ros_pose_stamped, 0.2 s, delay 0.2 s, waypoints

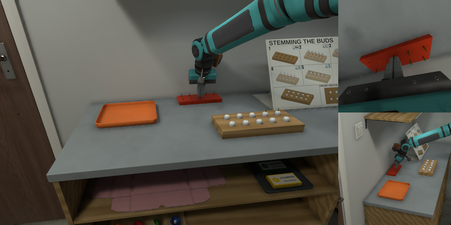R 838 -73 832, 31 -14 -94, 41 91 0, 1. Camera 107 411 1155, 82 -37 -43, -42 -91 -3
pose: {position: {x: 0.8376, y: -0.0731, z: 0.8322}, orientation: {x: 0.207, y: 0.963, z: -0.037, w: 0.170}}
gripper: {position: 0.0013}

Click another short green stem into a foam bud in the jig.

pose: {position: {x: 0.8237, y: -0.0755, z: 0.8676}, orientation: {x: 0.207, y: 0.962, z: -0.036, w: 0.172}}
gripper: {position: 0.0003}
